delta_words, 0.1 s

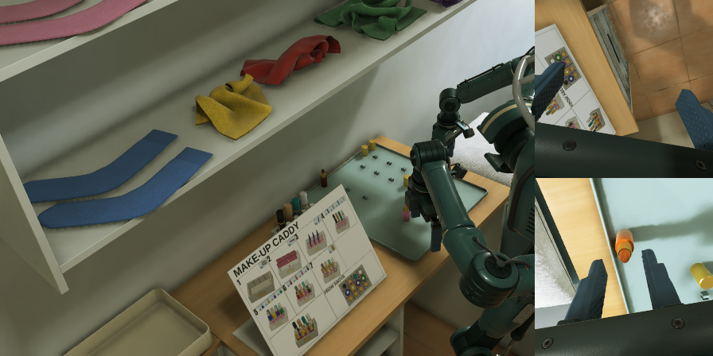R 428 1267 1680, 0 100 0, -69 0 -72, 36. L 244 1032 1100, 0 100 0, 19 0 -98, 110. Base. Camera 1362, -7 61 79, 99 12 0

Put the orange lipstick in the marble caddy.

R left 1 down 10 L right 0 B500500500
